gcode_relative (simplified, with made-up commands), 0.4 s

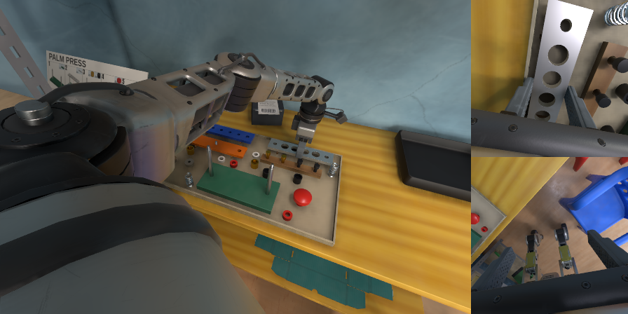R 393 -91 332, 0 0 -100, 0 -100 0, 110. L 577 356 33, -1 0 -100, -87 -50 1, 48. Base. Head 53 45. Camera 89 65 514, 43 57 -70, 80 -60 0

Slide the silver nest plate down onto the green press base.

T2 G91 G1 X-46.9 Y9.3 Z59.7 A0.0 B0.0 C0.0 S37.8
